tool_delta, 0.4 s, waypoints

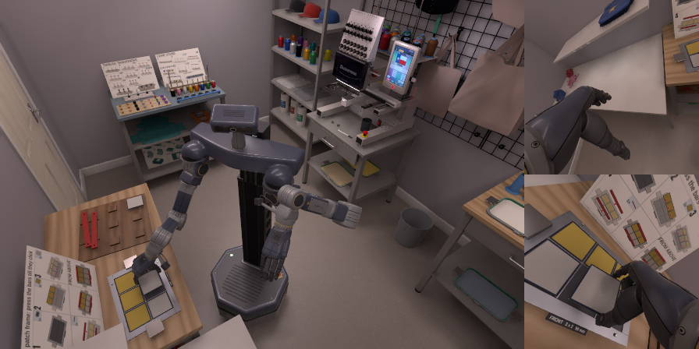R -490 1152 668, -3 99 14, -85 5 -53, 57, tips 15 -1 125, 15 96 126, 6 45 63, -10 42 56, -22 42 51. L 29 861 555, 0 100 0, 43 0 90, 96, tips 15 12 123, 21 -106 124, 4 -106 125, -12 -107 122, -28 -104 102. Base. Camera 1203, 0 65 76, 100 0 0

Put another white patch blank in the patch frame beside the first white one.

R511498509500500500485t500508501i499494501m500500500r500499501l500500500 L500500500500500500500 B500500500
